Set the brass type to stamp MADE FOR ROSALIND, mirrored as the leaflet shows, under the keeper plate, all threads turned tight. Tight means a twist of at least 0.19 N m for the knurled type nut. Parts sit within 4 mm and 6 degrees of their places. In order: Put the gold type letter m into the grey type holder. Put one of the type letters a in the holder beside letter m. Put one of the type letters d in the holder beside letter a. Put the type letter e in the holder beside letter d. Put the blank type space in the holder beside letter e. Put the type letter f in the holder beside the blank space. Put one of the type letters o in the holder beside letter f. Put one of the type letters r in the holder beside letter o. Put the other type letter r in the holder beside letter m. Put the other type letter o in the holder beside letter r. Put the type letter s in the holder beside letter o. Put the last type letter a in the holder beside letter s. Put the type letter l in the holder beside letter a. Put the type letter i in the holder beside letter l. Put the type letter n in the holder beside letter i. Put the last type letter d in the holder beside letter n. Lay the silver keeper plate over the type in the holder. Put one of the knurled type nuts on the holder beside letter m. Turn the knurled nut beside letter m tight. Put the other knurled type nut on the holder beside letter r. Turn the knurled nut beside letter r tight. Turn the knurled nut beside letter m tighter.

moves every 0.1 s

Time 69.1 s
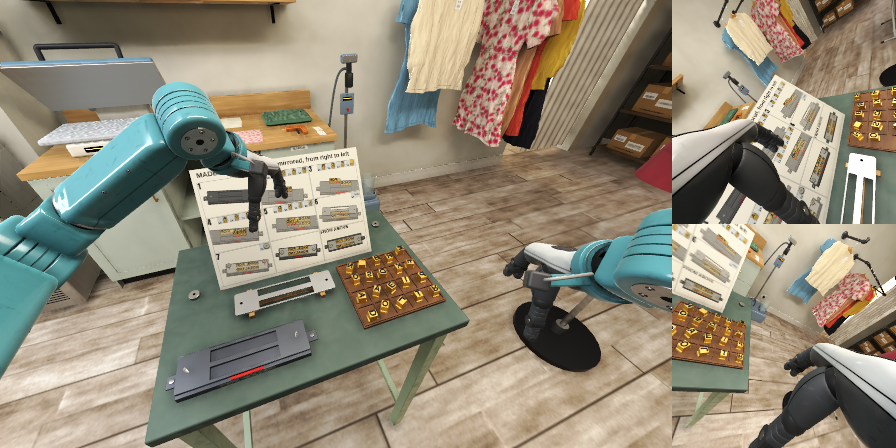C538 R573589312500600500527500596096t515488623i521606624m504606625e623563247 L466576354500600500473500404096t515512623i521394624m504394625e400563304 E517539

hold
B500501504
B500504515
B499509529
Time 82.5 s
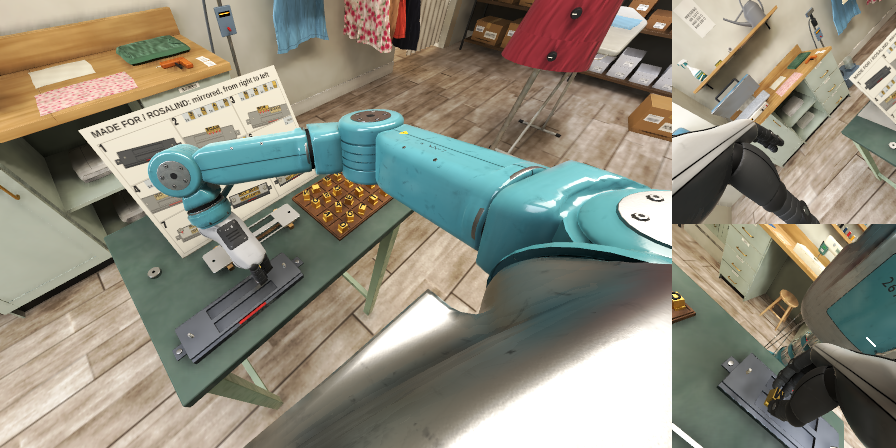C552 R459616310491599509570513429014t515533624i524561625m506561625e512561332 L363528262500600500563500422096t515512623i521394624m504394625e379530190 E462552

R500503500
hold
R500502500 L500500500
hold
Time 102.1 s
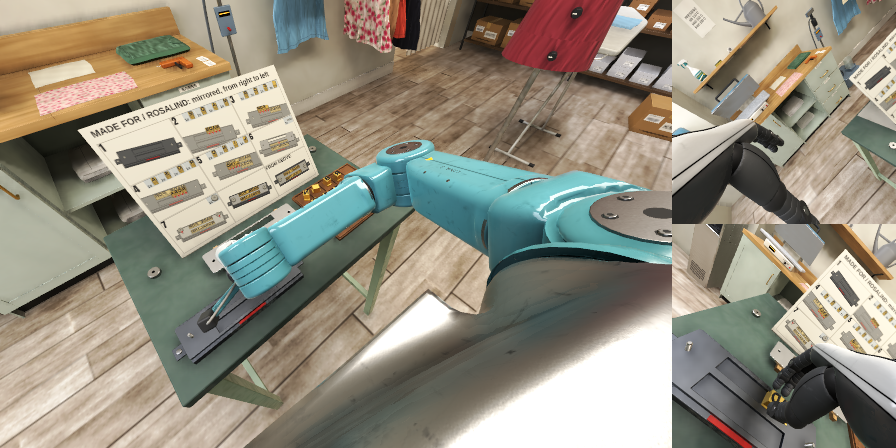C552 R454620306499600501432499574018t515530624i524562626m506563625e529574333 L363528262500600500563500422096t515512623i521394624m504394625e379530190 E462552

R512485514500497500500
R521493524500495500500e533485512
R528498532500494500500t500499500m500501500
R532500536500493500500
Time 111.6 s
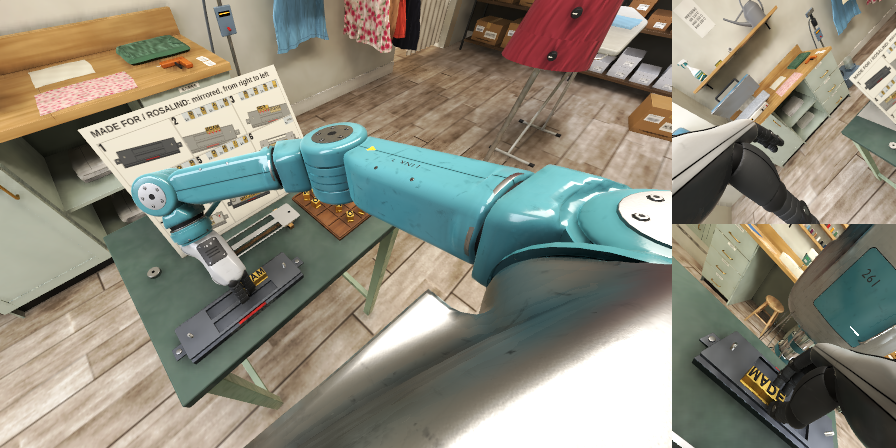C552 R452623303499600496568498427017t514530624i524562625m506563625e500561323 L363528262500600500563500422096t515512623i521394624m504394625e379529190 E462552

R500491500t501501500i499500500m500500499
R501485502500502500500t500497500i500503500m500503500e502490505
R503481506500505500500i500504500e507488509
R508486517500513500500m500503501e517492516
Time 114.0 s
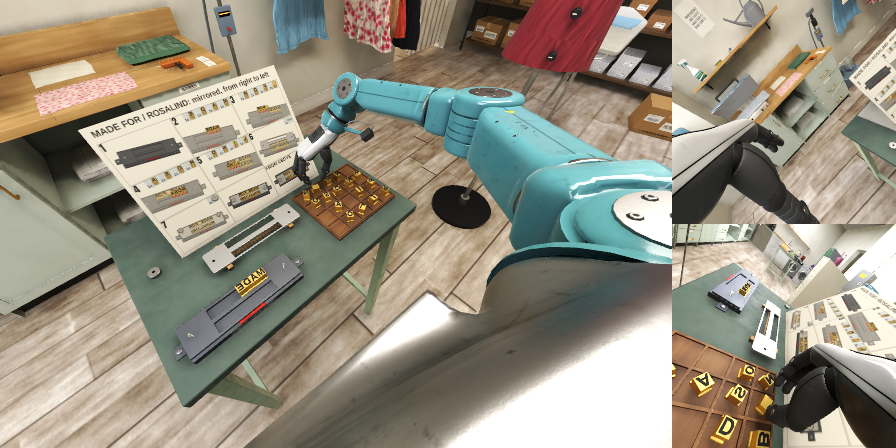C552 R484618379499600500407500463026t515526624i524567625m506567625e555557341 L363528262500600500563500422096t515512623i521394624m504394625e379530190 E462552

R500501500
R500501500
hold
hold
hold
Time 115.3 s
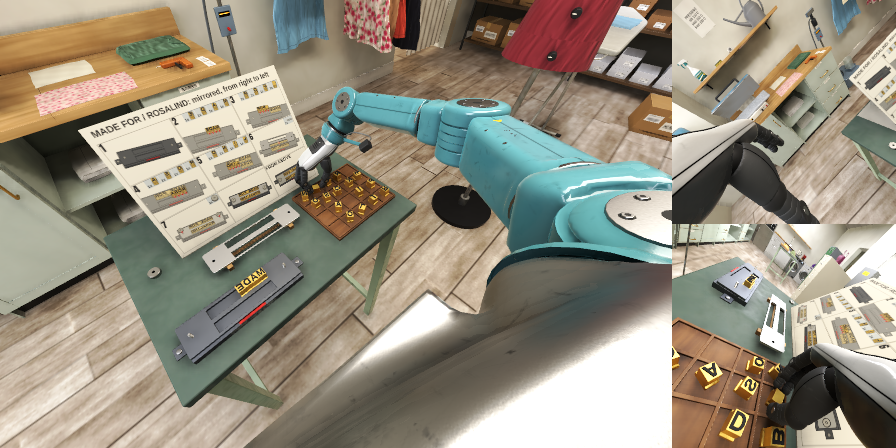C552 R484625378500600499407500462019t515530624i524563625m506564625e552560341 L363528262500600500563500422096t515512623i521394624m504394625e379530190 E462552

Rt500504500i500495500m500495500
R500501500t500504500i500495500m500495500
Rt501500500i500499500m501500500
Rt501504499i500498499m500499499
R500500500t501508497i499497498m500498498
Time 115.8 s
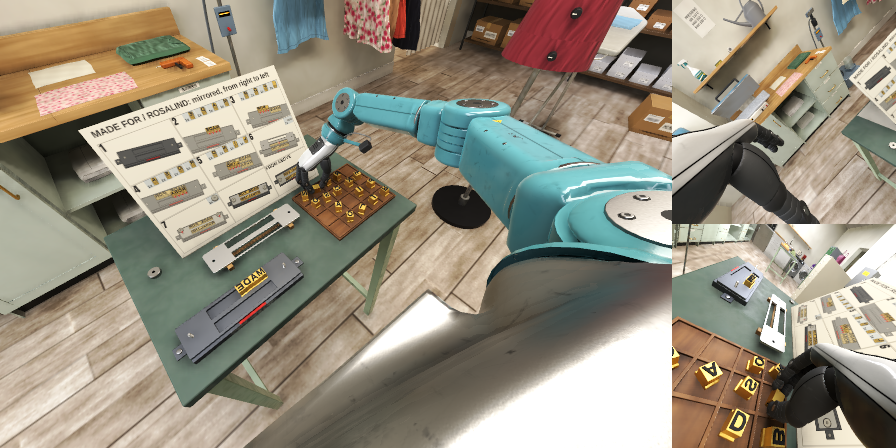C552 R484626378500600500407500462016t515531625i524561626m507562625e552560341 L363528262500600500563500422096t515512623i521394624m504394625e379530190 E462552

R500496500t501511497i499495498m499496498e502494502
R500490500
R500482499500501500500m500496499
R498476496500502500500
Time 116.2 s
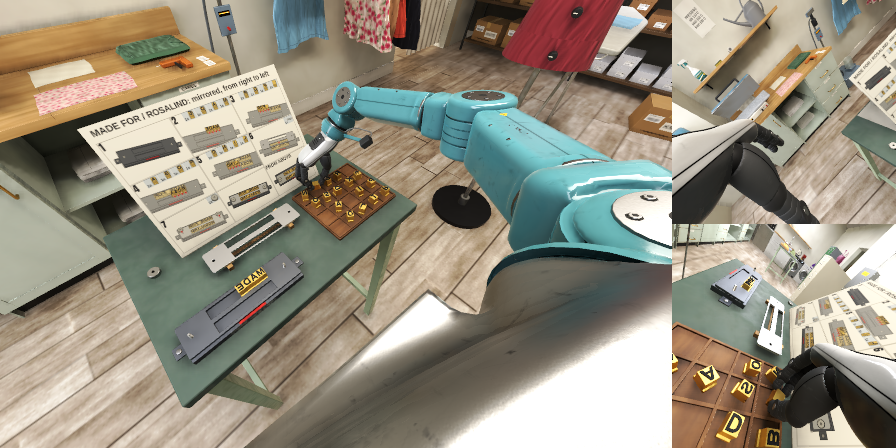C552 R485621378500600500407500463014t515533624i524561625m506561625e554557341 L363528262500600500563500422096t515512623i521394624m504394625e379529190 E462552

R493481486500506499500
R487490475500511499500
R482497463501516498500
R478498456501519498500
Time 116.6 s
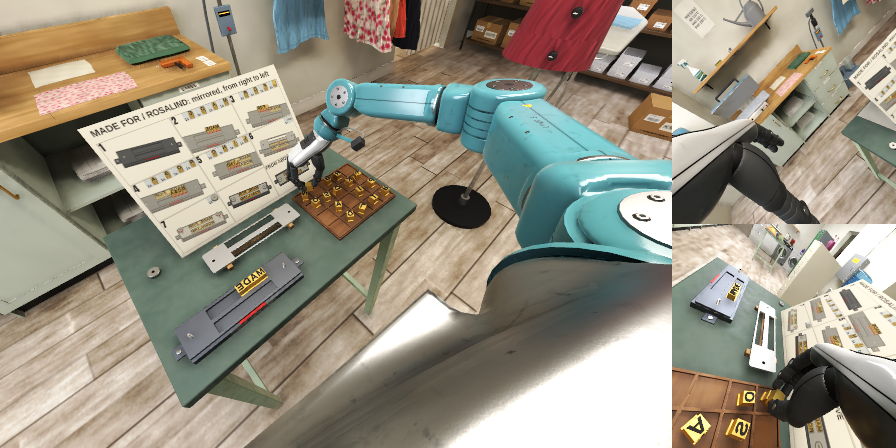C552 R480616368503600501403503478014t515533624i524561625m507561625e561553341 L363528262500600500562500422096t515512623i521394624m504394625e379529190 E462552

R476499452500520498500e506488500
R476500450499521498500e497489502
R476500450499521498500
R476501451499521498500
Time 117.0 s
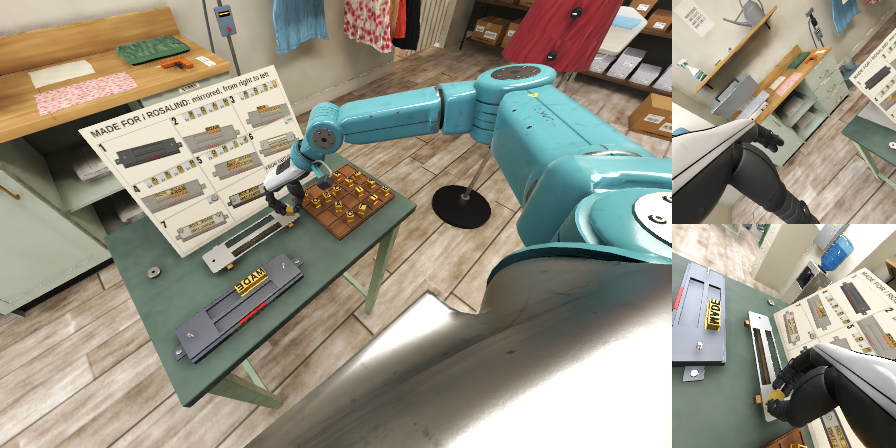C552 R470616347507600500401507508014t515533624i524561625m507561625e561550342 L363528262500600500563500422096t515512623i521394624m504394625e379530191 E462552

R475500452499521498500
R475500452499522498500
R475500453499522499500
R476500453499522499500
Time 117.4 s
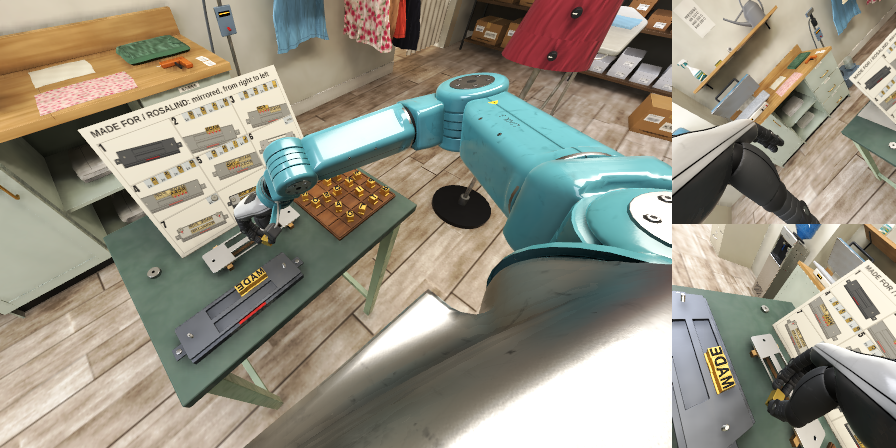C552 R460616326509600496408510538014t515533624i524561625m507561625e546554342 L363528262500600500563500422096t515512623i521394624m504394625e379529191 E462552

R476500453499521498500e447511493
R476500453499521498500e443510488
R479500458499519498500e448510484
R483500465498515499500e458509483
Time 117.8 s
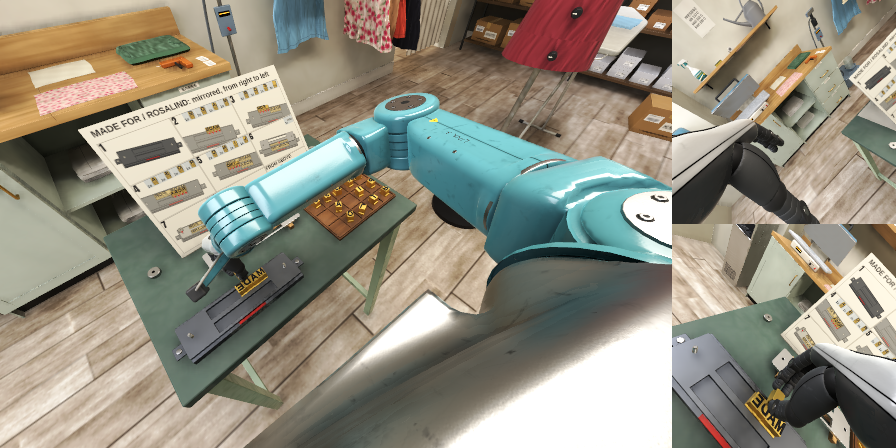C552 R450617306510599492424513564014t515533624i524561625m507561625e524559337 L363528262500600500563500422096t515512623i521394624m504394625e379529191 E462552

R490500478499509499500
R496502490500504499500
R498503497500502500500
R500503500
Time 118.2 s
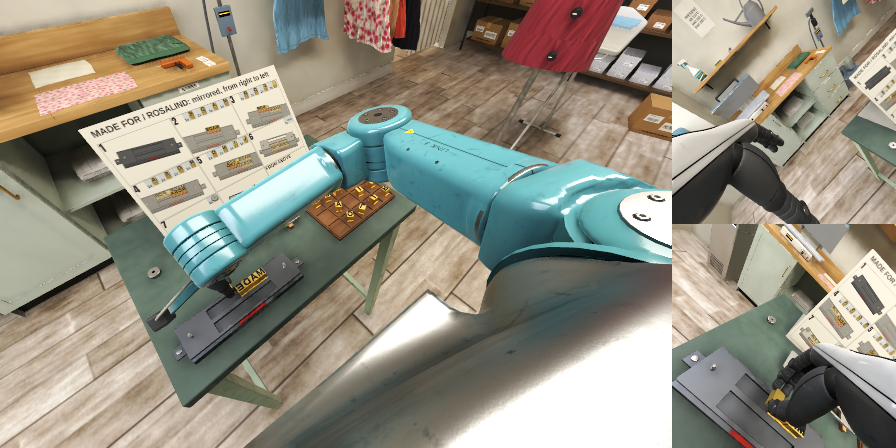C552 R447617299510599490431514571014t515533624i524561625m507561625e516561334 L363528262500600500563500422096t515512623i521394624m504394625e379530190 E462552

R500502500
R500501500
hold
hold
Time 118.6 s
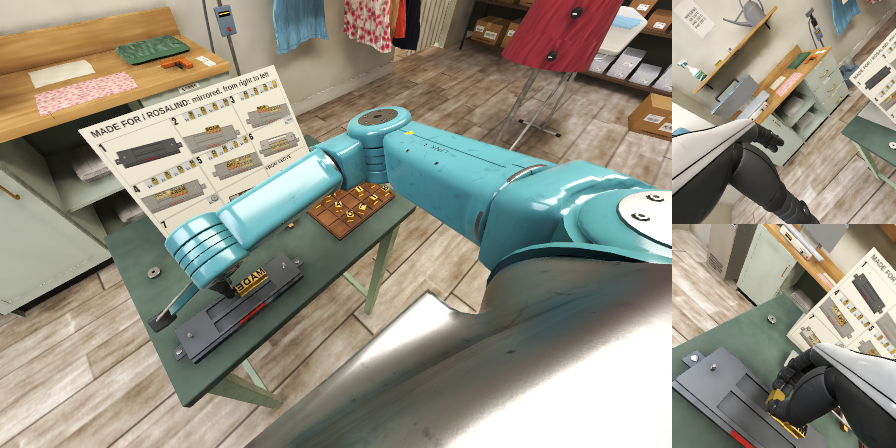C552 R447618299510599490431514571014t515533624i524561625m507561625e517561333 L363528262500600500563500422096t515512623i521394624m504394625e379530190 E462552

R500504501498499498500
R499507501497498497500
R499509500
R499509499
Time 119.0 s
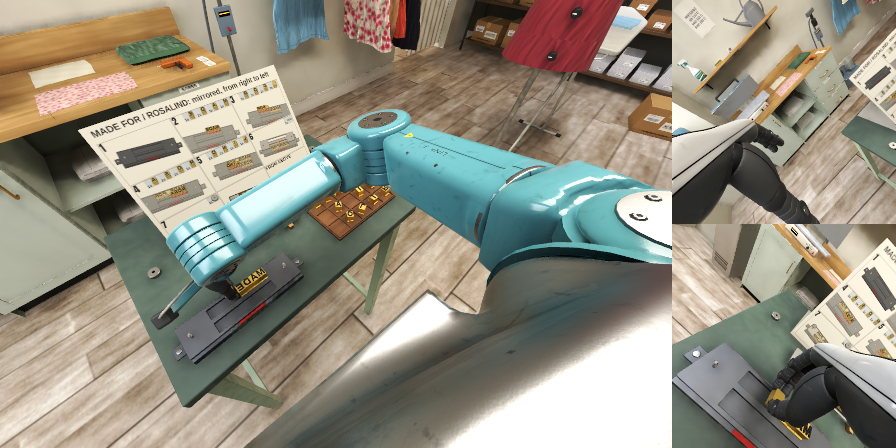C552 R447621299513598488430518569014t515533624i524561625m507561625e517562333 L363528262500600500563500422096t515512623i521394624m504394625e379530190 E462552

R500508500
R500506501
R500504502
R499502502
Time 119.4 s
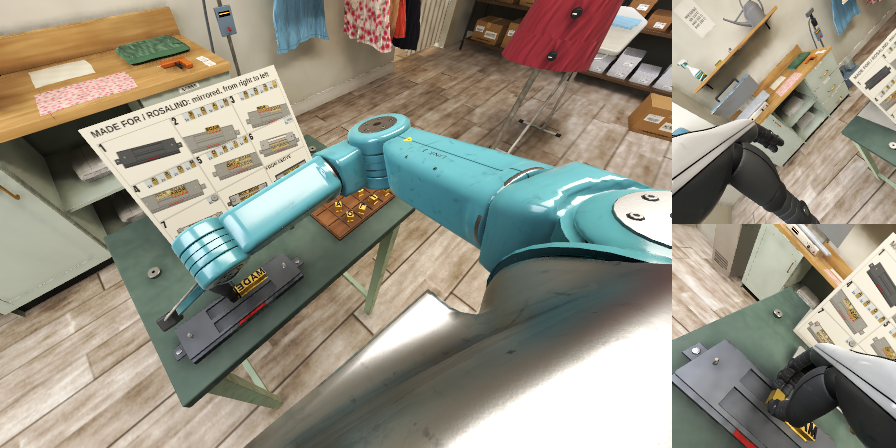C552 R447623300513598488430518569014t515533624i524561625m507561625e517564333 L363528262500600500563500422096t515512623i521394624m504394625e379530190 E462552

R501501501503500503500
R503502499506500506500
R504502499507500506500
R503502499506500505500
